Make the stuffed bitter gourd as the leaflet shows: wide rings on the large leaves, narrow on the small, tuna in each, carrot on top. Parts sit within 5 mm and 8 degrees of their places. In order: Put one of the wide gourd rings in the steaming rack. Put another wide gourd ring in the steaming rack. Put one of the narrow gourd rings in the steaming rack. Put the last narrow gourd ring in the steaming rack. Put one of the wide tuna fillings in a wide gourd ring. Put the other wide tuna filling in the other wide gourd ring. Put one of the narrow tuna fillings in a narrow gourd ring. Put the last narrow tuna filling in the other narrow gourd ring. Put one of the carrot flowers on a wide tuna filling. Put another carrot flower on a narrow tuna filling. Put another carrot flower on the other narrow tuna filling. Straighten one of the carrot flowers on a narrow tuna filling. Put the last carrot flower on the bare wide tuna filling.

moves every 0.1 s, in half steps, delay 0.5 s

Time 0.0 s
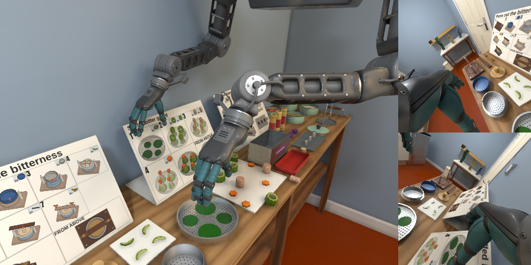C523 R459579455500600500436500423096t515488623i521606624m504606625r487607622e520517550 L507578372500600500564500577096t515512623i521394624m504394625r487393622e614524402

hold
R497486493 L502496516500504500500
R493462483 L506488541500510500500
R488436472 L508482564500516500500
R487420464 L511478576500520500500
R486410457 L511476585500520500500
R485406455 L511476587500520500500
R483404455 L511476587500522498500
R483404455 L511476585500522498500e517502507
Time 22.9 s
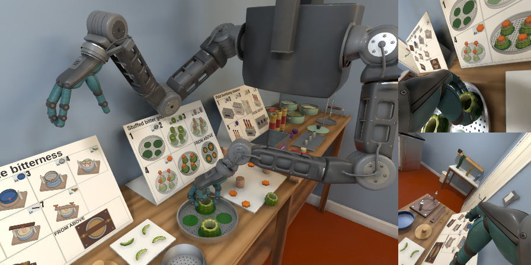C523 R429548399500600500436500423096t515488623i521606624m504606625r487607622e467561479 L505635428500600499600500504049t515486624i524422625m507421625r490457555e616589403

L530492567500536500500
L530496567502538500500
L530498567502538500500r500500501
L530500567502536500500
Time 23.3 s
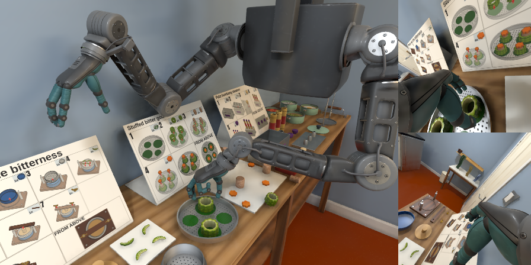C523 R429548399500600500436500423096t515488623i521606624m504606625r487607622e467561480 L505629430500600499600500500066t515494624i524413625m507413625r490459561e616588401

L530500567502536498500
L530500567500536498500
L528500567500538500500
L530500567502538500500
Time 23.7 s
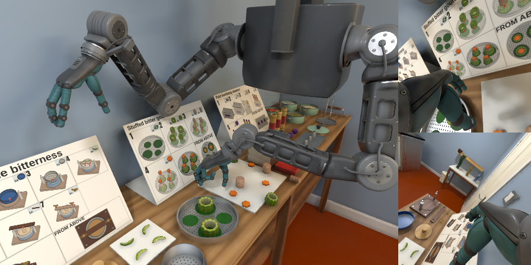C523 R429548399500600500436500423096t515488623i521606624m504606625r487607622e467561480 L512626445500600499597499475066t515494624i524413625m507413625r490459566e617588400

L530500567502536500500
L530500567500536500500
L528500567500538498500
L528500567502538498500
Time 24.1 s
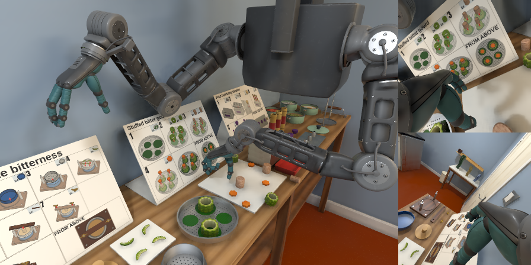C523 R429548399500600500436500423096t515488623i521606624m504606625r487607622e467561480 L519626459501600499586499449066t515494624i524413625m507413625r490460566e615587400

L530500567502536500500
L530500567500536500500
L530498567500536498500
L528498567502536498500
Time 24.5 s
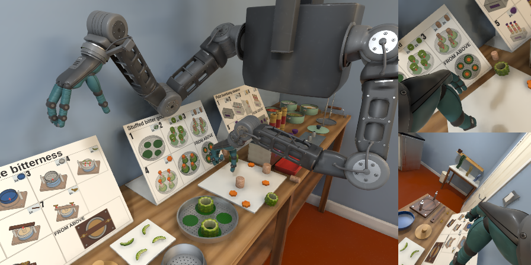C523 R429548399500600500436500423096t515488623i521606624m504606625r487607622e467561480 L525626474500600499569499427066t515494624i524413625m507413625r490460566e611587400

L529500565502536500500
L528500557500532500500
L521500546500526500500
L512500526500514500500
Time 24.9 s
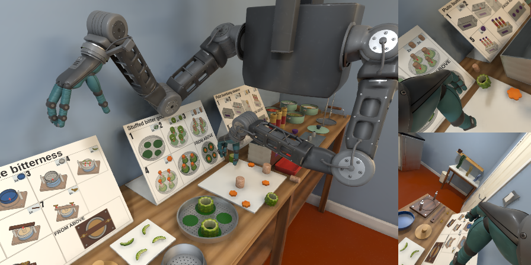C523 R429548399500600500436500423096t515488623i521606624m504606625r487607622e467561480 L532626489500600499546499411066t515494624i524413625m507413625r490460566e604587403

hold
L500500500502500498500
hold
L500500500500500500500
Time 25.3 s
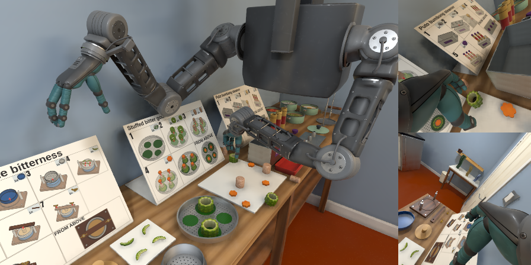C523 R429548399500600500436500423096t515488623i521606624m504606625r487607622e467561479 L538626503500600500521500402066t515494624i524413625m507413625r490460566e596587409

hold
hold
hold
L501516496t500494500i500505500m500505500
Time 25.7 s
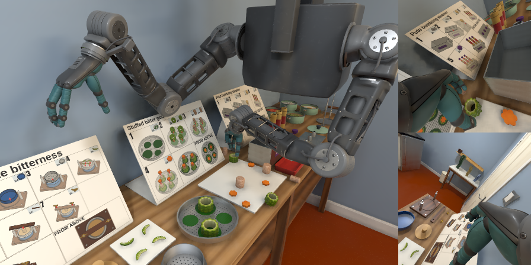C523 R429548399500600500436500423096t515488623i521606624m504606625r487607622e467561480 L540626506500600500514500401066t515494624i524413625m507413625r490460566e594586411

L503532494
L503536496500502500500i500505500m500505500
L500530500t500496500i500504500m500504500
L500516502t500496500i500502500m500502500r500500499
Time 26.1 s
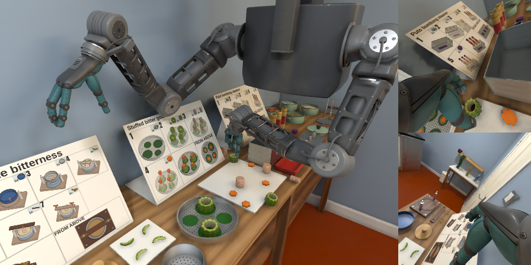C523 R429548399500600500436500423096t515488623i521606624m504606625r487607622e467561480 L540626506500600500514500401066t515494624i524413625m507413625r490460566e594586411

Lt500497500i500502500m500502500r500501500
Lt500496500i500503500m500503500r500500499
Lt499500500i500501500m500501500r500500501
Lt500496500i500505500m500505500
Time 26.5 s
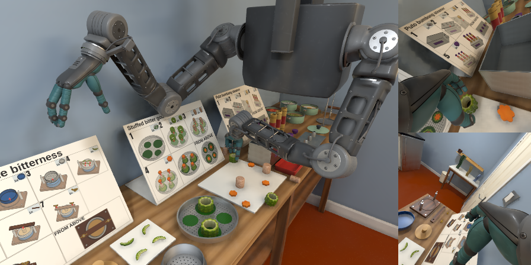C523 R429548399500600500436500423096t515488623i521606624m504606625r487607622e467561479 L540632505500600500514500401056t515489624i524418625m507418625r490460566e595587411

Lt500496500i500505500m500505500
Li500505500m500505500
Lt500496500i500505500m500505500
Lt500496500i500505500m500505500
Lt500501500i500505500m500501500
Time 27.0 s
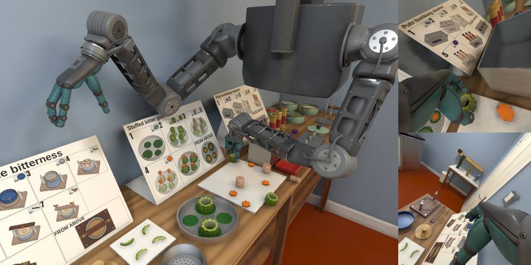C523 R429548399500600500436500423096t515488623i521606624m504606625r487607622e467561479 L540633506500600500514500401048t515484624i524421625m506421625r490460566e596587411

Lt500498500i500501500m500501500
Lt500493499i500502500m500503499r500500498
Lt501486498i499503499m500506498r500500497
Lt501488498i499504499
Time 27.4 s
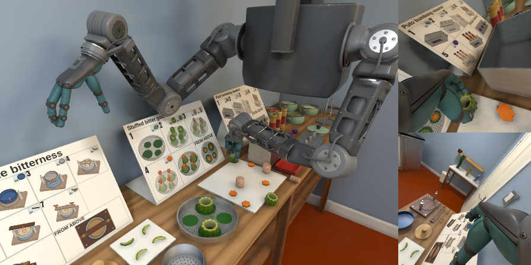C523 R429548399500600500436500423096t515488623i521606624m504606625r487607622e467561480 L540633506500600500514500401039t515481624i524428625m506427626r490460567e596587411

Lt501488498i499506499m500507498r500500497
Lt501488498r500500497
hold
Lm499507498r500500497
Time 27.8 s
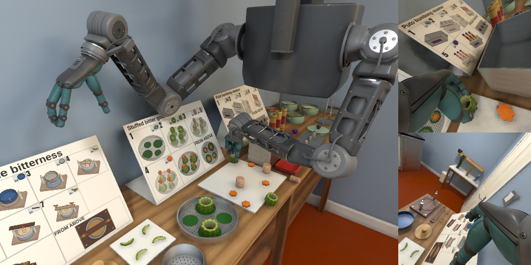C523 R429548399500600500436500423096t515488623i521606624m504606625r487607622e467561480 L540633506500600500514500401037t515480624i524429626m507428626r490460566e596587411

Lt501487497i500506498
L498498498r500499497
L495480491500498500500r500499497
L489462478i499506499m500507498
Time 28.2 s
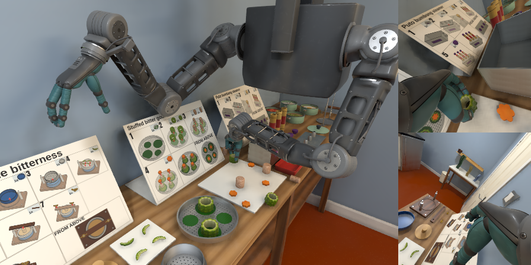C523 R429548399500600500436500423096t515488623i521606624m504606625r487607622e467561480 L540633506500600500514500401035t515479624i524430626m507428625r490460562e596587411

L475462452500496500500
L463472428500494500500r500499499
L456484414500494500500
L453494410500494500500
L453500408500494500500
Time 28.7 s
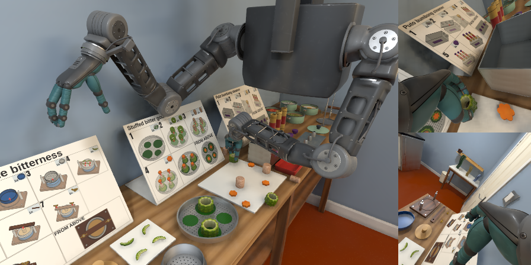C523 R429548399500600500436500423096t515488623i521606624m504606625r487607622e467561480 L540632505500600500514500401035t515479624i524430625m506429625r490459558e595587410

L453500408500492500500
L453500410500492500500
L453502410498492500500
L453500408498494500500
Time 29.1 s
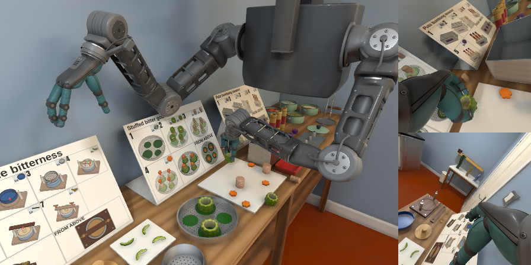C523 R429548399500600500436500423096t515488623i521606624m504606625r487607622e467561480 L532625491500600500518500402035t515479624i524430625m506429625r490458556e595584402

L453500408500494500500
L453500408500492500500
L453500408500492500500
L453500410500494500500
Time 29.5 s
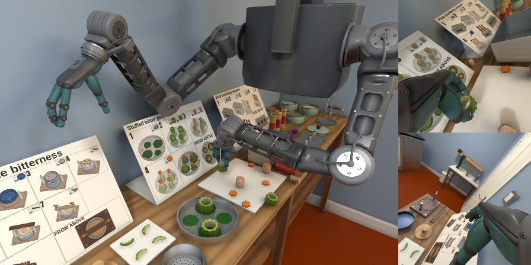C523 R429548399500600500436500423096t515488623i521606624m504606625r487607622e467561480 L522625471500600500523500403035t515479624i524430625m506429625r490458556e596580392

L453500410498494500500
L453500410498492500500
L453502410500492500500
L456506414500494500500
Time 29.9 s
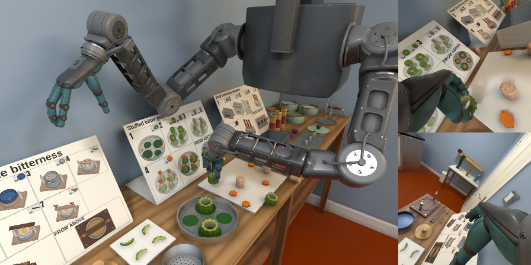C523 R429548399500600500436500423096t515488623i521606624m504606625r487607622e467561480 L512625451500600500528500404035t515479624i524430625m506429625r490458556e595576386

L461508423500494500500
L470516443500494502500
L481520463498496502500
L493516483
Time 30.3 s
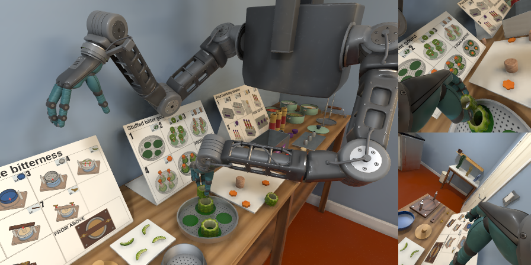C523 R429548399500600500436500423096t515488623i521606624m504606625r487607622e467561480 L502625431500600500533500406035t515479624i524430625m506429625r490458556e592571382

hold
L498500498500500500500
L500500500
hold
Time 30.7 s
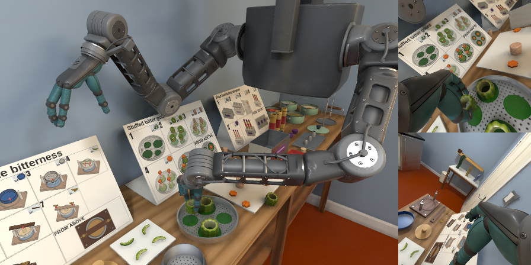C523 R429548399500600500436500423096t515488623i521606624m504606625r487607622e467561480 L493627415500600500538500407035t515479624i524430625m506429625r490458556e587568381

hold
hold
L500512502
L501524504502500498500
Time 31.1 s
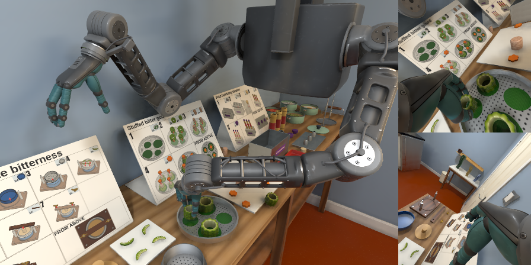C523 R429548399500600500436500423096t515488623i521606624m504606625r487607622e467561480 L492629412500600500538500408035t515479624i524430625m506429625r490458556e586568382

L501526506
L500520502500500500500
L500510500
hold
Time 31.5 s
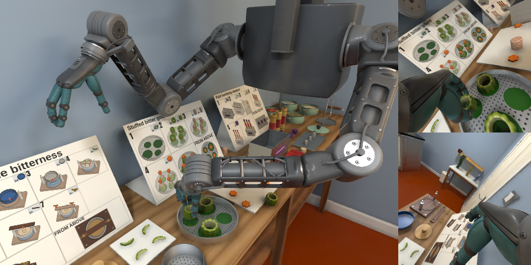C523 R429548399500600500436500423096t515488623i521606624m504606625r487607622e467561480 L492629412500600500538500408035t515479624i524430625m506429625r490458556e586568382

L500500500
hold
Lt500490498i499505499m500505499r500499500
L500502500t500497500i500502500m500502500r500499500
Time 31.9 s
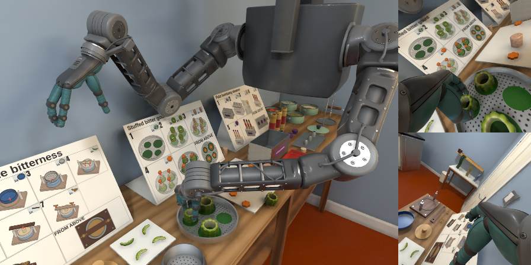C523 R429548399500600500436500423096t515488623i521606624m504606625r487607622e467561479 L492634413501600501538500408035t515479624i524430625m506429625r490458556e585569384

Lt500501500i500499500m500499500r500501500
L500500500t500503500i500497500m500497500r500501500
L500496500t500505500i500495500m500495500
L502478500t500510500i500488500m500489500r500501504
L508460501500498500500t500507500i500491500m500491500r500501505
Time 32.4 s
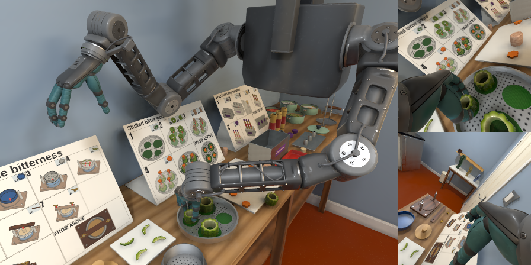C523 R429548399500600500436500423096t515488623i521606624m504606625r487607622e467561480 L492635413501600500538500408035t515479624i524430625m506428625r490457556e585569384

L539460508502494502500m500495500r500501505e552502467
L576474518505490505500r500501506
L602488524509486505500
L609496529509486505500
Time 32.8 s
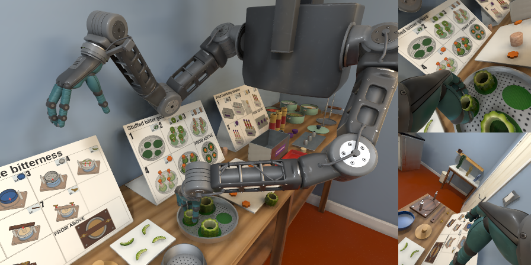C523 R429548399500600500436500423096t515488623i521606624m504606625r487607622e467561480 L492634413501600500538500408043t515483624i524426625m506424626r490458556e585569384

L609500529509484507500r500500502
L609500529509484507500r500500501
L609502527509484507500
L609502527509484505500
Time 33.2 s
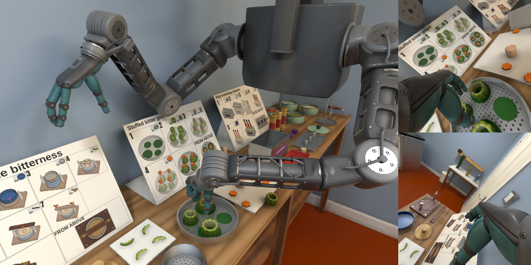C523 R429548399500600500436500423096t515488623i521606624m504606625r487607622e467561479 L504627416498600502543503410057t515489624i524418625m506417626r490460563e596570378

L609500527509484505500
L607500526509486507500
L603504526509486507500
L595506525507486505500
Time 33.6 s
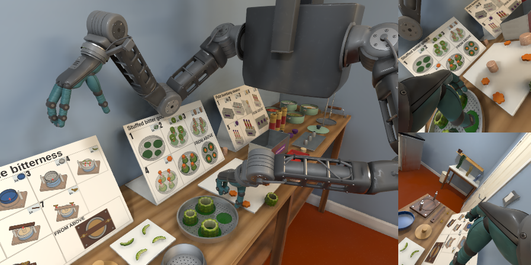C523 R429548399500600500436500423096t515488623i521606624m504606625r487607622e467561479 L527626422492599508553511416057t515489624i524418625m506417626r490460566e624573375

L576508520505488505500
L554510514505492505500
L529508508
hold
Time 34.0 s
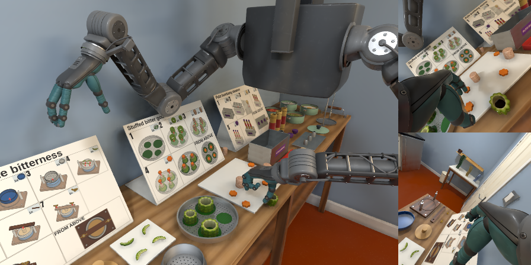C523 R429548399500600500436500423096t515488623i521606624m504606625r487607622e467561479 L550626428485598513562520424057t515489624i524418625m506417626r490460566e651567377

hold
hold
hold
L496516501t500497500i500501500m500502499
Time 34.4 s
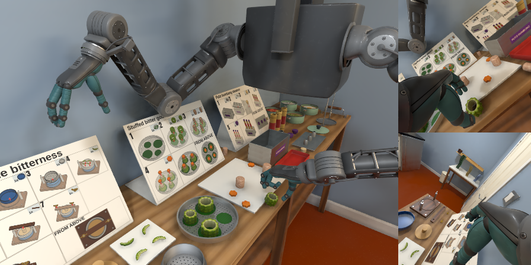C523 R429548399500600500436500423096t515488623i521606624m504606625r487607622e467561479 L565628432480597516567525430057t515489624i524418625m506417626r490460566e667556379

L491530503t500492500i500504500m500504499r500500498
L491534505t500497500i500501500m500501500r500499500
L493528505t500493500i500504500m500503500r500500499
L497516504t500501500i500501500m500501500r500500501
Lm500501500
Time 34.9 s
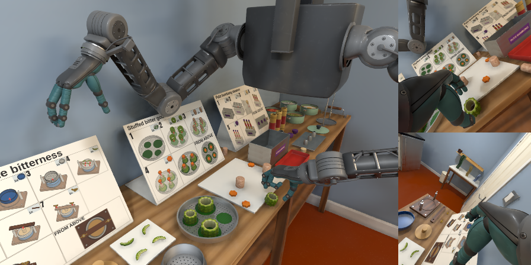C523 R429548399500600500436500423096t515488623i521606624m504606625r487607622e467561479 L565628433480597516567525430057t515489624i524418625m506417626r490460566e668555379

hold
hold
Lt500495500i500505500m500505500
Lt500495500
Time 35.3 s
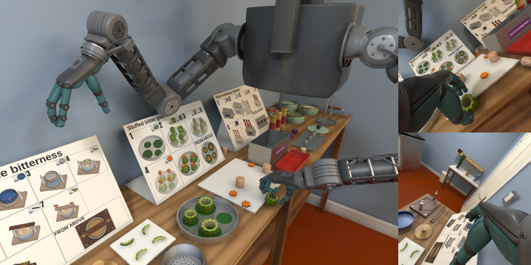C523 R429548399500600500436500423096t515488623i521606624m504606625r487607622e467561479 L564634433480597516567526430049t515484624i524420625m506420625r490459565e666560381

Li500505500m500505500
Lt500496500i500505500m500505500
Lt500496500i500505500m500505500
Lt500501500i500502500m500499500
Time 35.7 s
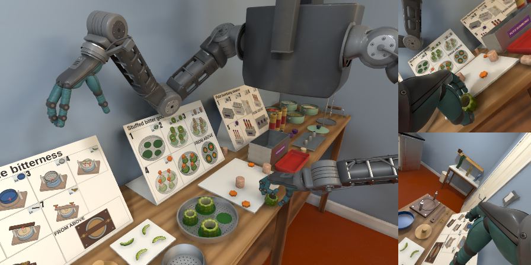C523 R429548399500600500436500423096t515488623i521606624m504606625r487607622e467561479 L564635434480597516567525430049t515485624i524421625m506421625r490460566e666560381

Lt500496499i500502499m500501499
Lt501490498i499503499m500503499r500500497
Lt501486497i499505498m500506498
Li499506499r500500497
Lt501488498i499507499m500507498r500500497
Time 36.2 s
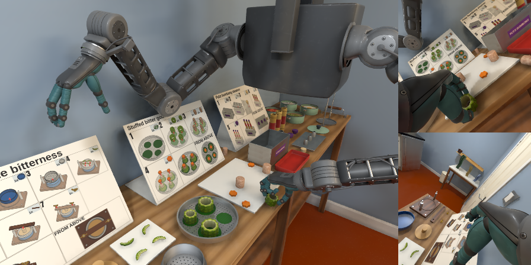C523 R429548399500600500436500423096t515488623i521606624m504606625r487607622e467561479 L564635434480597516567525430038t515481625i524428626m506427625r490460566e666560381

hold
Lm500506499r500500497
L498498500r500500497
L488480496498504500500
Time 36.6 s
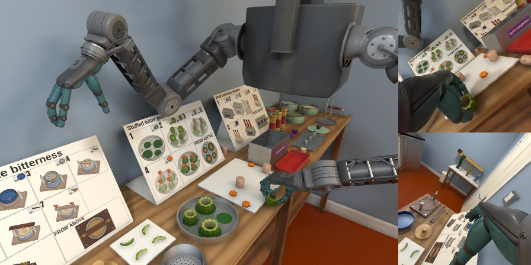C523 R429548399500600500436500423096t515488623i521606624m504606625r487607622e467561479 L564635433480597516567525430036t515479624i524428625m506427625r490460564e666560381

L473460490496510499500r500499497
L449462478493520495500
L426474470489528492500
L412486466489532492500i500506499r500499499
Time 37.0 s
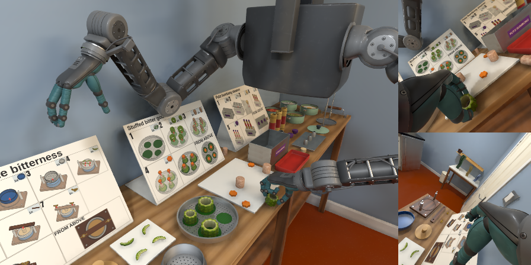C523 R429548399500600500436500423096t515488623i521606624m504606625r487607622e467561479 L564635433480597516567525430035t515479624i523429625m506428625r490460561e666560381

L410492466489532490500
L412496464487532490500
L412498464487532492500
L414500467487532492500
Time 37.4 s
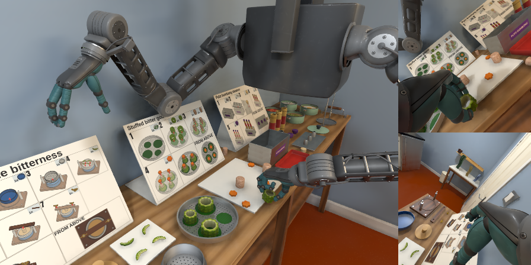C523 R429549399500600500436500423096t515488623i521606624m504606625r487607622e467561479 L558629431483597515562522424035t515479624i523429625m506428625r490459557e661562378

L420502470489530492500
L435506476491526495500
L454510481493520495500
L477506490494510497500
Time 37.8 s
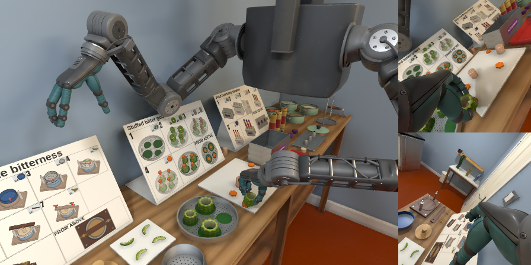C523 R429548399500600500436500423096t515488623i521606624m504606625r487607622e467561479 L539627423492599509542511410035t515479624i524429625m506428625r490458556e636570374

L492502497
hold
hold
hold
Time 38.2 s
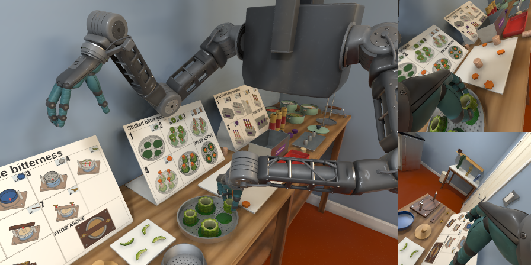C523 R429548399500600500436500423096t515488623i521606624m504606625r487607622e467561479 L523628416499600502521502402035t515479624i524429625m506428625r490458556e611570373

L500516500502502502500
L500530500501506504500
L502530502501504504500
L500522500
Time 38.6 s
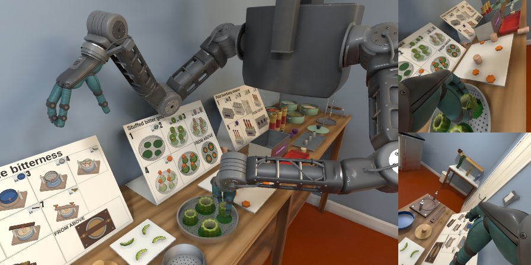C523 R429548399500600500436500423096t515488623i521606624m504606625r487607622e467561479 L520629415500600499517499401035t515479624i524429625m506428625r490458556e606570373

L500514498
hold
L500500502
hold
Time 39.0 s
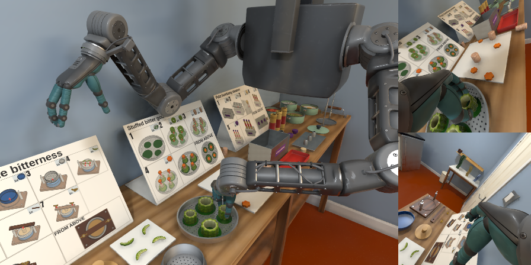C523 R429548399500600500436500423096t515488623i521606624m504606625r487607622e467561479 L520633415498600500514500401035t515479624i524429625m506428625r490458556e607571374

Lt500491498i499504499m500505498r500499500
Lt500497500i500502500m500502500
L500502500t500501500i500499500m500499500r500501500
Lt500503500i500497500m500496500r500501500
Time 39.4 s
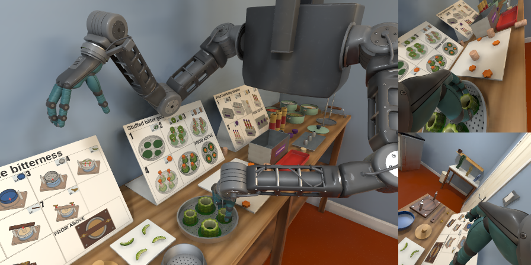C523 R429548399500600500436500423096t515488623i521606624m504606625r487607622e467561479 L520635415498600500515501401035t515479624i524429625m506428625r490458556e607572375

L500496500t500505500i500495500m500495500
L500478500t500509500i500490500m500491500r500501504
L501460504t500506500i500492500m500493500r500501505e502486484
L512450526500494498500m500496500r500501505
L524452552500486498500r500501506
